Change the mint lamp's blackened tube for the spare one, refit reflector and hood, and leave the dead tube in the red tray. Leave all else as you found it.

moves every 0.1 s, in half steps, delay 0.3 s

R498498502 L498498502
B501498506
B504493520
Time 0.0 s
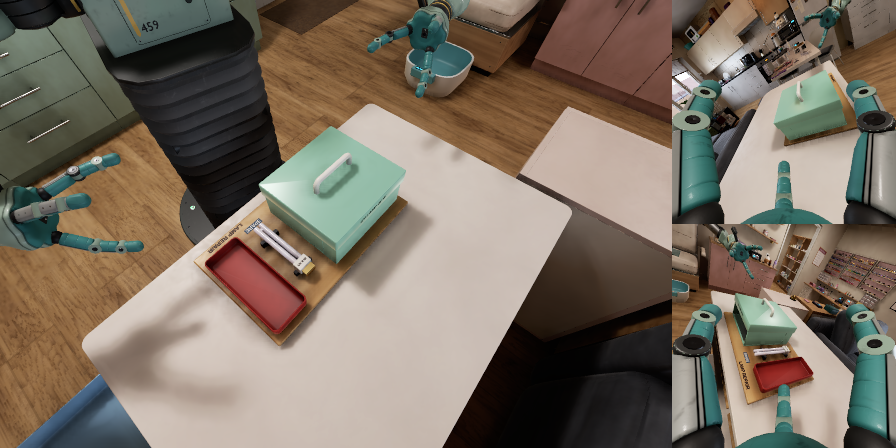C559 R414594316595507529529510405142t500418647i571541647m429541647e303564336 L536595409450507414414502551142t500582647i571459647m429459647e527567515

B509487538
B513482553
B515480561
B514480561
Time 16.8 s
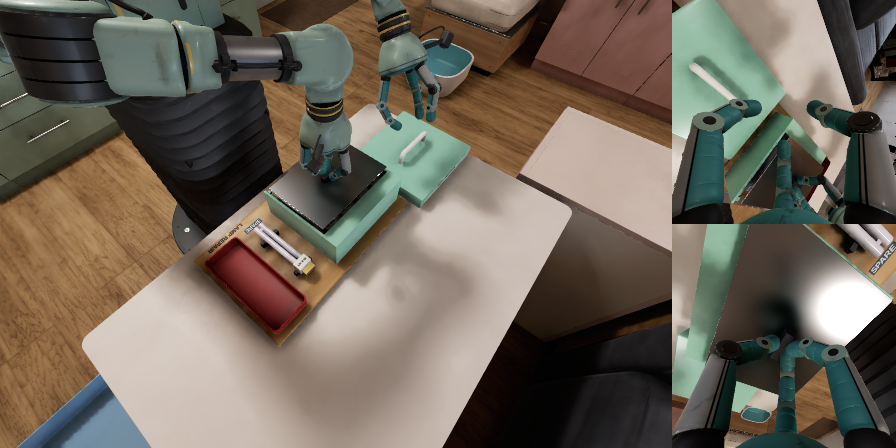C559 R494620355500600500424500565005t500487645i504508641m495508642e431542327 L539607379532579448555439442059t500538647i533481647m467481646e526550479

Rt500528478i471483467
R496498500t500529477i470483466m529473462
Rt500494506i507505508m490496506
Rt500494505i507505507
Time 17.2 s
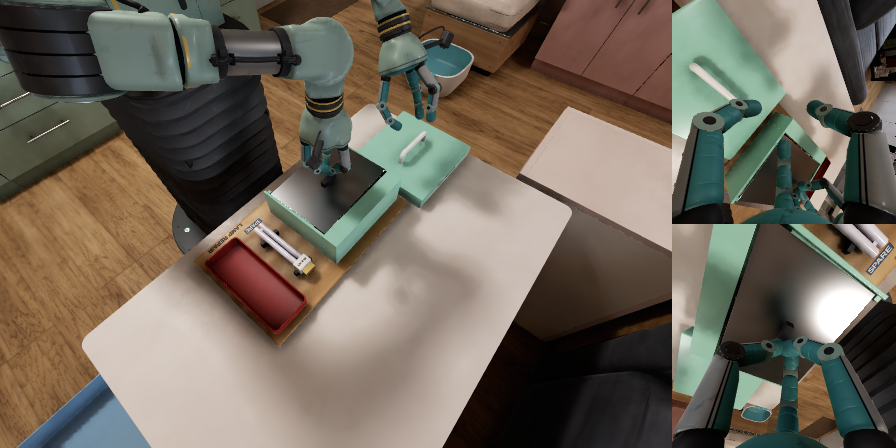C559 R494619355500600500424500565000t500493641i503501639m500510641e431541327 L539608379532579448555439442059t500538647i533481647m467481646e526550479

Ri507505506m491495504
Rt500499501i504504503m496498501
Rm498499500
hold
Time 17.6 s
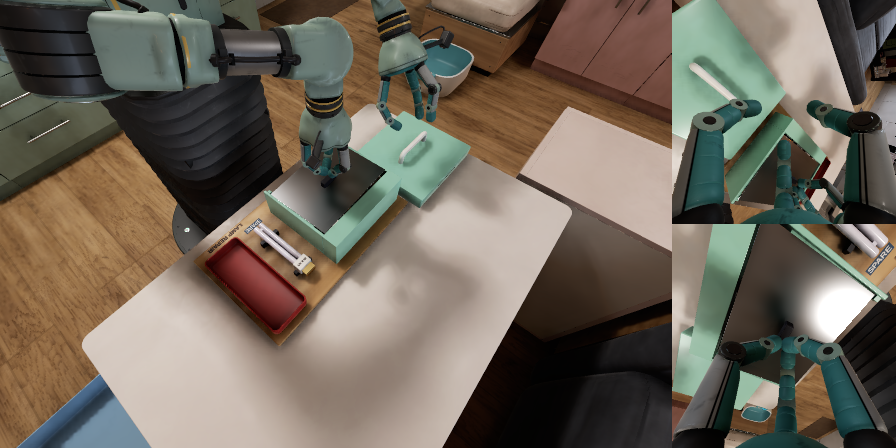C559 R494619355500600500424500565005t500488646i508504645m492506646e431541327 L539608379532579448555439442059t500538647i533481647m467481646e526550479

hold
Rt500497500i503502500m496502500
R496500500t500488500i511506500m489506500
R496502500502498498500t500487500i512507500m488507500
hold
R496502500
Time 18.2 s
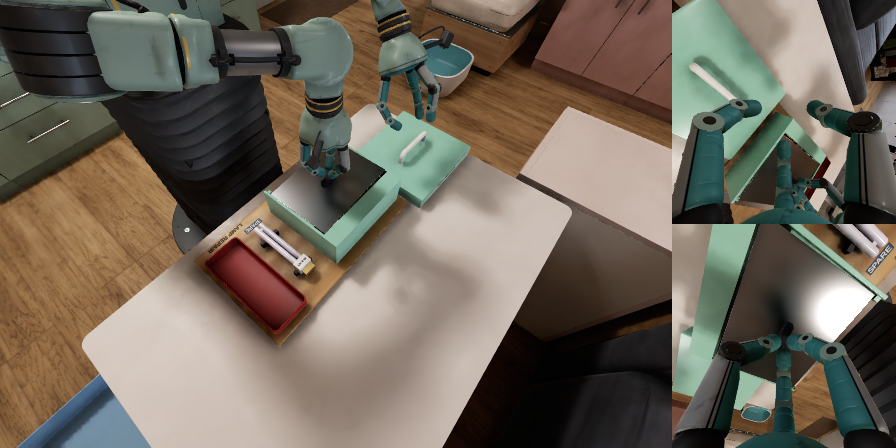C559 R494619355500600500424500565014t500484647i513507646m487507646e431541327 L539607379532579448555439442059t500538647i533481647m467481646e526550479

R496504502502498500500t500498500
R496506502
R496506502504498498500
R496506500
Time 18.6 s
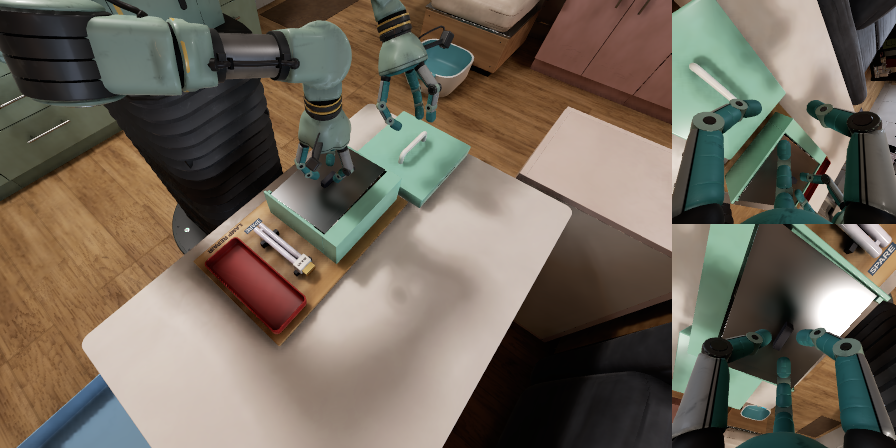C559 R494620355501600501424500565035t500475647i522513647m478512646e431542326 L539607379532579448555439442059t500538647i533481647m467481646e526550479

R496510500
R496512500
R496514500
R498514500
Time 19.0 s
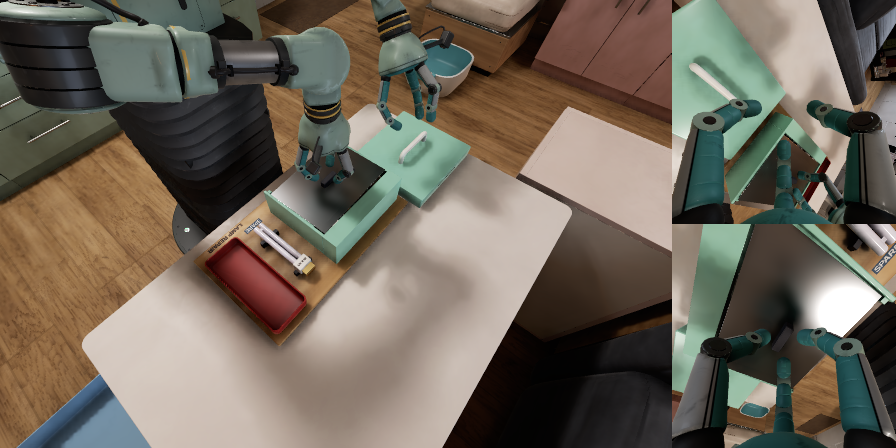C559 R494622355502600502423500564036t500474647i522513647m478513646e431544325 L539607379532579448555439442059t500538647i533481647m467481646e526550479

R498512500t500504500i496498500m503499500
R498508500t500512500i490494500m510495500
R496506500t500512500i490494500
Rt500503500i498499500m505497500
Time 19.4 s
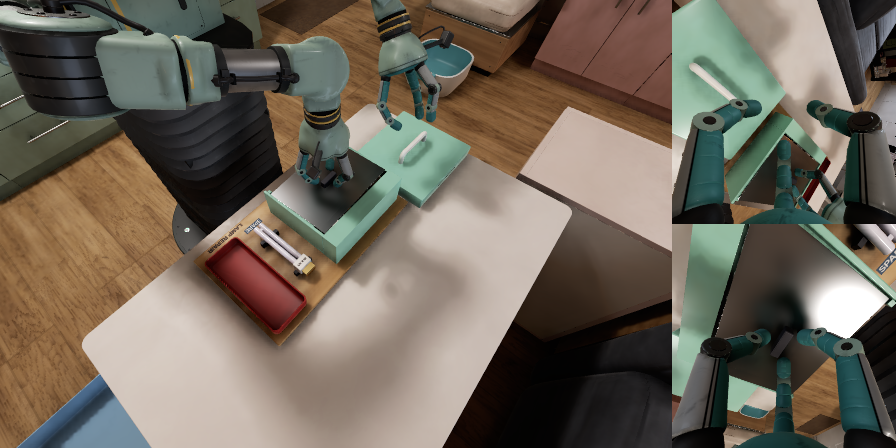C559 R494625355502600502423500564035t500474647i522513647m478513646e431546325 L539608379532579448555439442059t500538647i533481647m467481646e526550479

Rt500510494i486491491m513492492
Rt500525484i469482475m529482476
Rt500536471i459476456m539476458
Rt500536471i468477464m531477465
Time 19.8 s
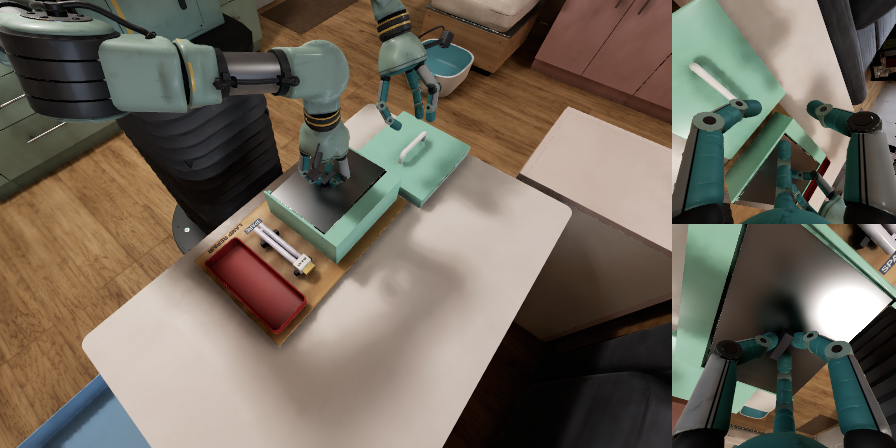C559 R493626355502600502423500564016t500483646i514509646m487509646e431546325 L539607379532579448555439442059t500538647i533481647m467481646e526550479

Rt500536471i467477462m533477463
Rt500535473
hold
R496492500
R496484500
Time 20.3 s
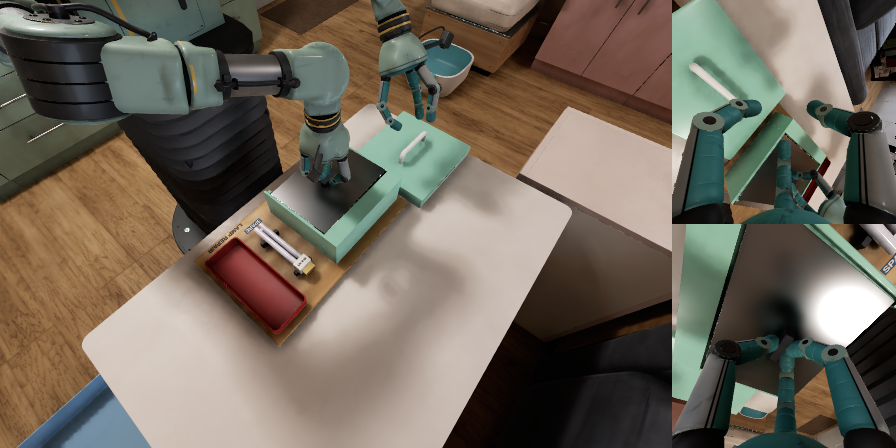C559 R494626355502600502423500564005t500486644i504508641m494508641e431546325 L539608379532579448555439442059t500538647i533481647m467481646e526550479

R498474500498502500500
R498466500496502502500
R498464502496504502500
R498468502
R498480502498502500500
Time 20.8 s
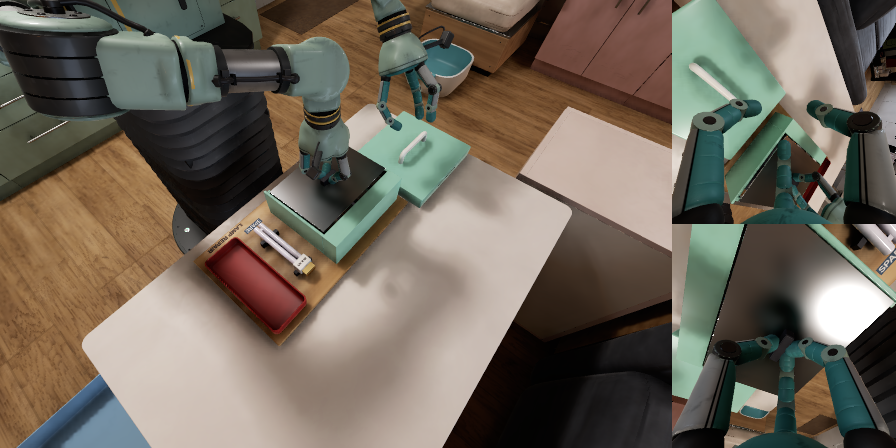C559 R494623355501600502423500564005t500486644i504508641m494508642e431544326 L539608379532579448555439442059t500538647i533481647m467481646e526550479

hold
hold
hold
R496496500
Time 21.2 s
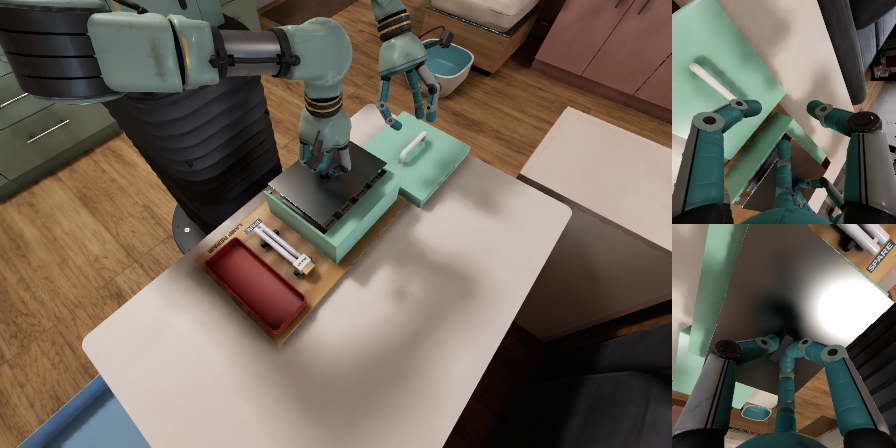C559 R494619355500600500424500565005t500486644i504508641m494508642e431541327 L539607379532579448555439442059t500538647i533481647m467481646e526550479

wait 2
R489496491 L498496500502504498500t500508500i507496500m493496500
R478496478 L498496500502508496500t500516500i514491500m486492500
R458498455 L498496498503518492500t500524500i521488500m479488500
R440498435 L498496498505528488500t500525500i523487500m477487500
R425498418500498500500 L498496498509540483500
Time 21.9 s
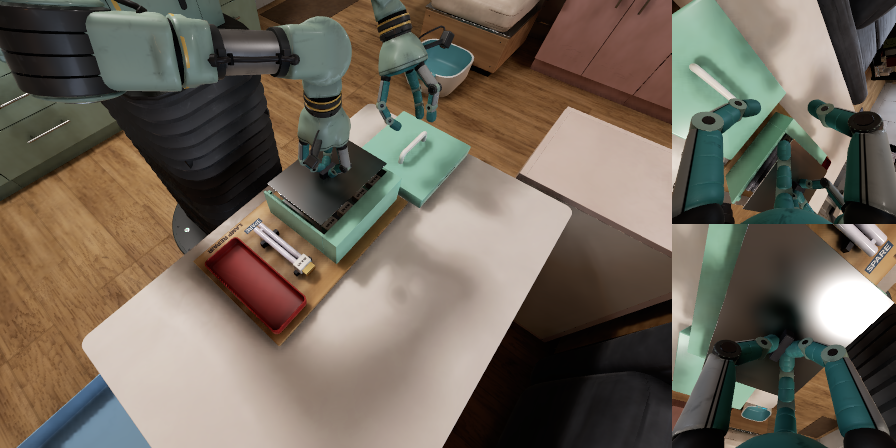C559 R492619354500600500424500565005t500486644i504508641m494508642e430541326 L539607379532579448553439441072t500545647i538478647m462478647e526550479

R416496409502498502500 L500496498510548479500
R412496405 L500496498512556475500i503498499
R410496405 L502494498512562471500
R410498405 L502494498509566469500
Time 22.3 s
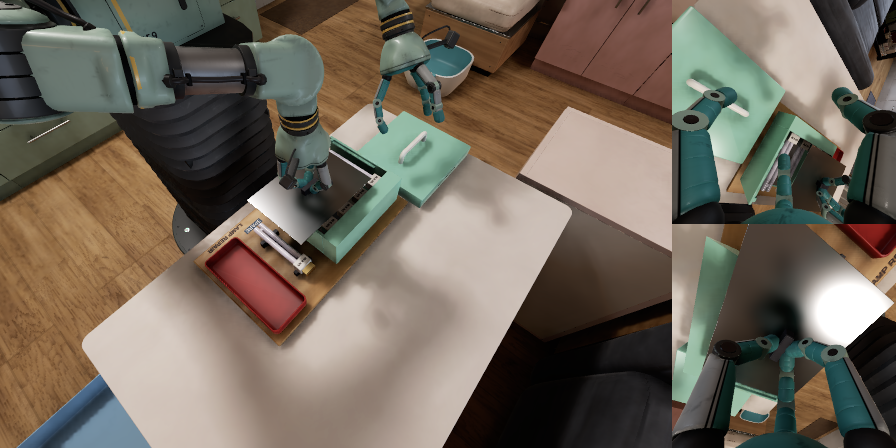C559 R481619341500600500424500565005t500486644i504508641m494508642e418540315 L539607378528579445533438429121t500569647i560466647m441466647e526550480

R410500405500498502500 L502494498507566467500e498492504
R412502405 L502494498505566465500
R410508407 L502494498505566465500
R410514409 L502494498503566466500
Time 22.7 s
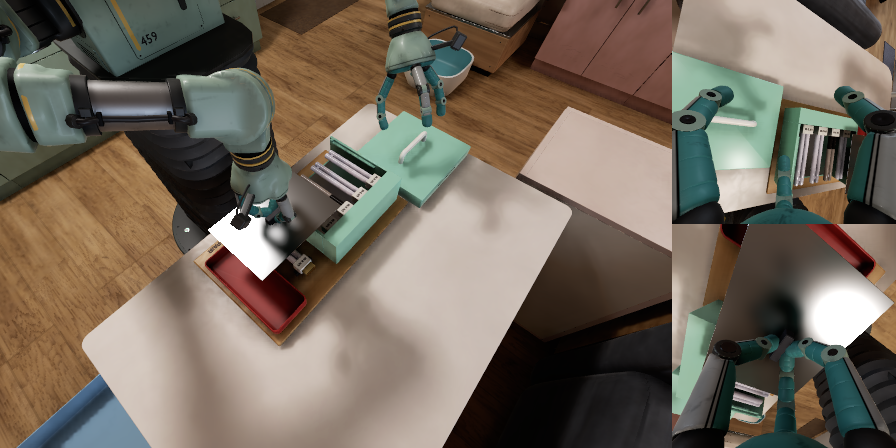C559 R465620324500600501424499564005t500486644i504508641m494508642e400539305 L539607378519578440492441420123t500570647i560465647m440465647e525549483

R410522411 L502496498503564464500
R410526411500500500500 L502496498501564464500
R410530413 L500496498499564462500
R410532413 L502494498497564462500
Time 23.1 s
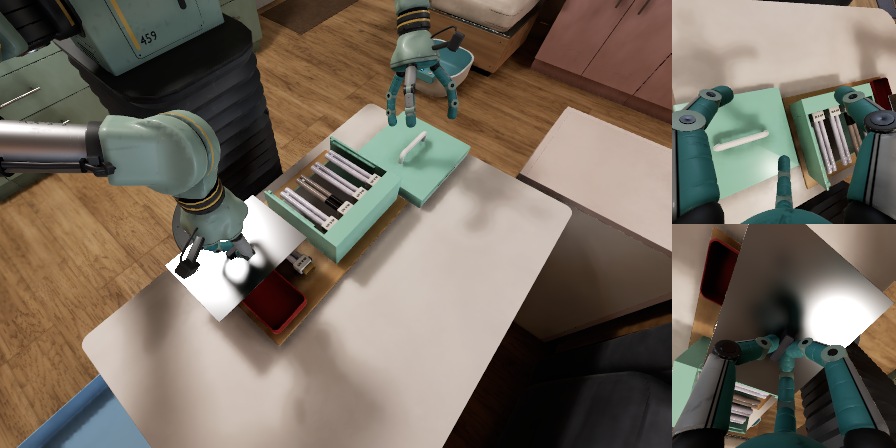C559 R450622308499600501423498564005t500486644i504508641m494508642e383541299 L540606377511576436450448430123t500570647i560465647m440465647e525548484

R411532415 L502494498495564460500
R411534415 L502496498495564460500
R415538421 L502496498493562460500
R435552437e457544496 L502496498491562461500
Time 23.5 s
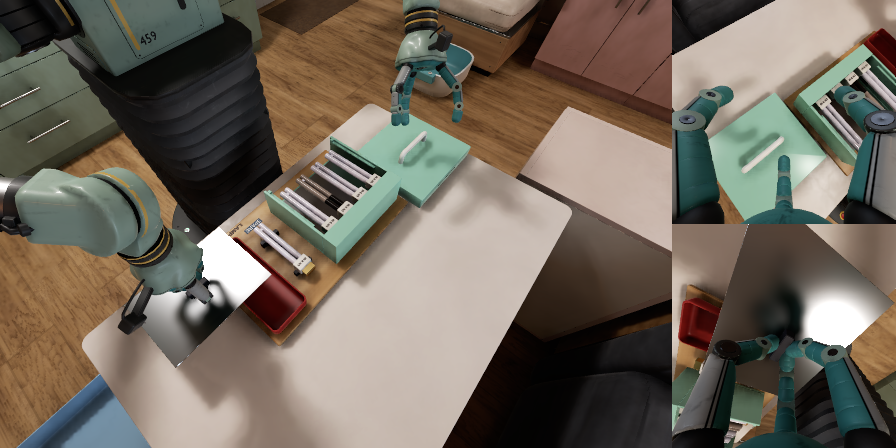C559 R434628292499600502423498564005t500486644i504508641m494508642e368545296 L540606376502574432417463457123t500570647i560465647m440465647e525550485

R456564460 L502496498490560459500
R478564482 L504496498489558461500
R492554495 L502496500489554463500
R498540502 L502494500489546469500
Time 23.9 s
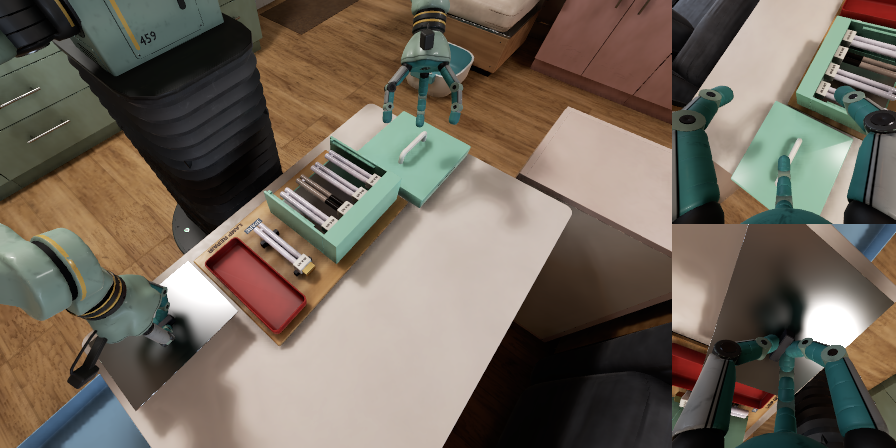C559 R422637280499600502423498564005t500486644i504508641m494508642e358552296 L540605375494570429401484493123t500570647i560465647m440465647e526554485

R500532504t500528481i474481474m527481474 L500496502490536473500
R500520502t500510495i490492493m511493493 L500496500492526481500
R500510502t500499500i501500500m499500500 L498496500495516488500
R500502502t500498500i502501500m498501500 L498498500498508494500
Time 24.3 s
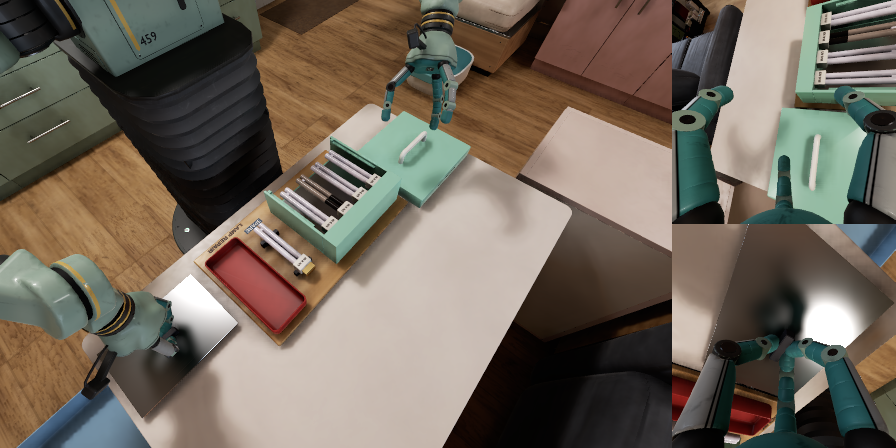C559 R421646280499600502423498564005t500486644i504508641m494508642e359557295 L541605375487568428403505523123t500570647i560465647m440465647e526558484

Rt500497500i502501500m498501500 L498498502
Rt500497500i503501500m497501500
Rt500491501i510503502m491503502
Rt500489502i512503503m489503503
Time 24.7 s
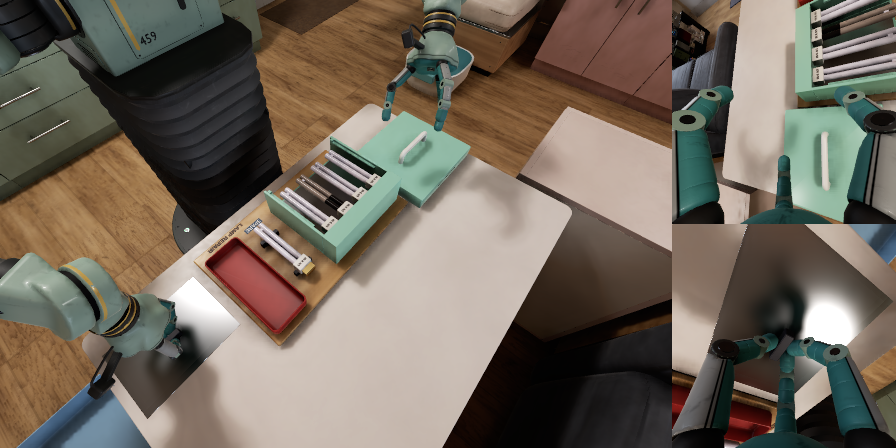C559 R421648280499600501423499564011t500483645i506509642m492509642e360558295 L541605375485567427405511530123t500570647i560465647m440465647e526559484

Rt500488502i512503503m490503503
Rt500489503i508502503m493502503
R498500500t500491503i505501502m496501502
Rt500492502m497501501
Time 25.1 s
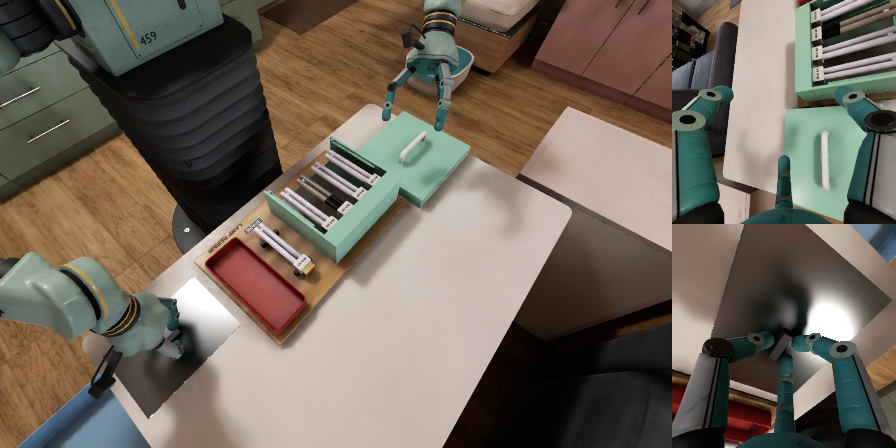C559 R421648280499600501423499564028t500476645i517512644m482512645e360558295 L541605375485567427405511529123t500570647i560465647m440465647e526559484

Rt500499500i499498499m501498499
Rt500508498i490494496m510494496
R498500500t500516495i482489491m518489491 L498498498
R496488502t500522491i475486485m525486485 L493502491
R498468502t500516493i483490489m517490489 L488506481502500502500
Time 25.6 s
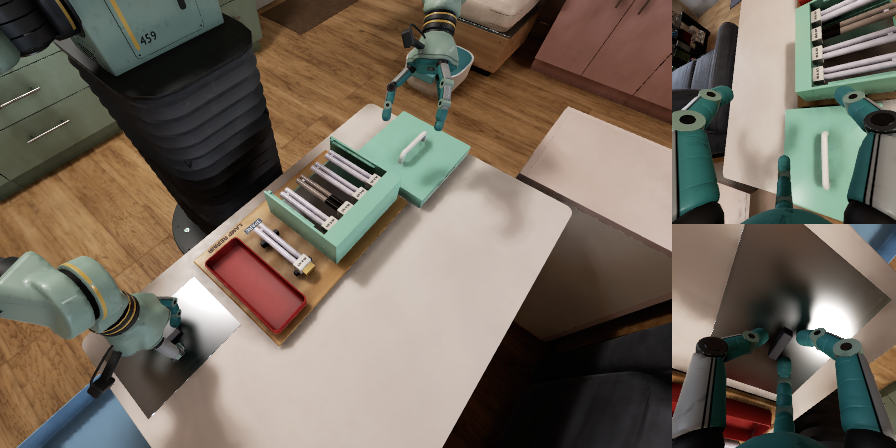C559 R421648280499600501423499564034t500472646i521512646m479512646e359558295 L541605375485567427405511529123t500570647i560465647m440465647e526559484

R502434506500502500500t500507497i496496497m504496497 L479516460e506498453
R511412515500508500500t500496501i510504504m490504504 L471524440504502504500
R529414536500522500500t500489503i519509507m481509507 L461534419504502506500
R547432556500534500500t500487503i521510507m479510507 L454540408505502508500
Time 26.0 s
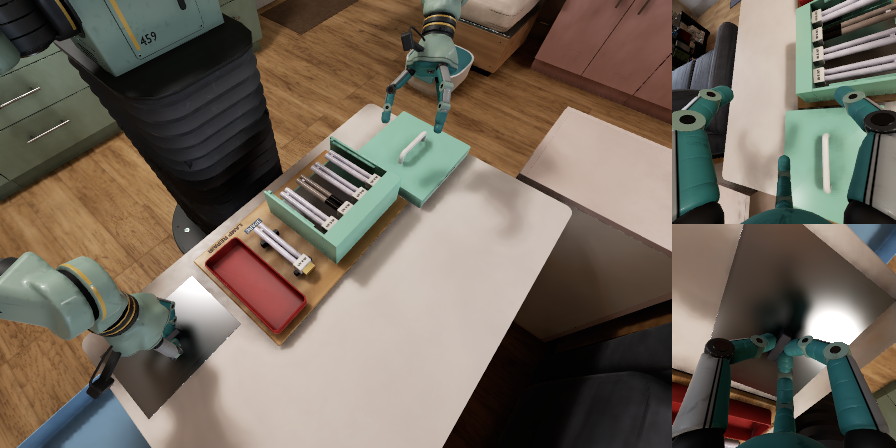C559 R421645280499600501423498564006t500482643i506505639m494505639e359556295 L540606373484567428405510530123t500570647i560465647m440465647e526559481

R558450569500542500500 L452544402507502507500
R562460573500544500500t500496501i506504502m493504502e558474503 L454544402506502505500
R560462573500546500500m498501500e561474505 L456540409504502506500
R561460575500546500500t500501500e561482505 L459534419504500504500
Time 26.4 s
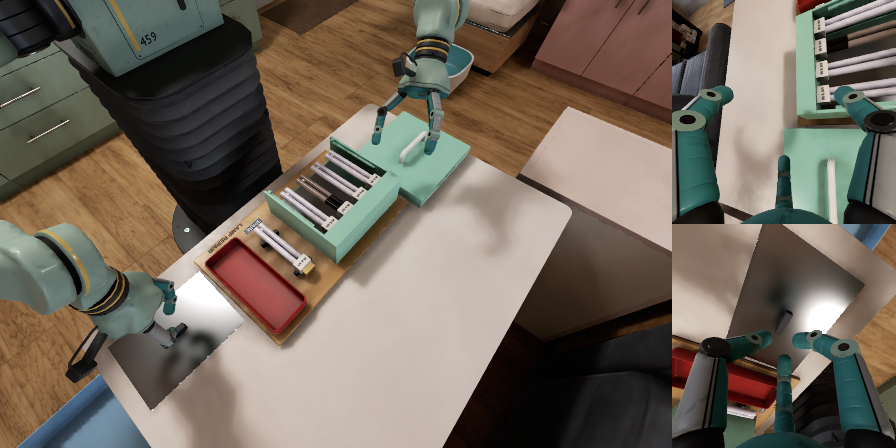C559 R426632286499600501433499574038t500471646i523513646m477513646e361550296 L533613358481569430405505531123t500570647i560465647m440465647e527561465

R561460575500546500500e565486507 L469524440502500504500
R563460575500544500500 L479514460502500502500
R563464575500544500500 L491506483
R563466577500546500500 L494502495
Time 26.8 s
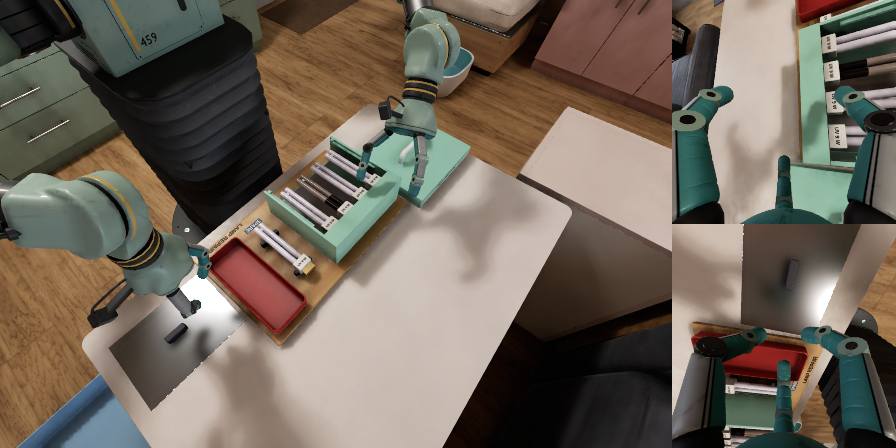C559 R438625299500600501456499590045t500469647i527516647m473515647e371546297 L526620342478571433405501532123t500570647i560465647m440465647e525564449

R563472577500546500500
R565476577500546500500
R565484577500546500500
R565488579500546500500
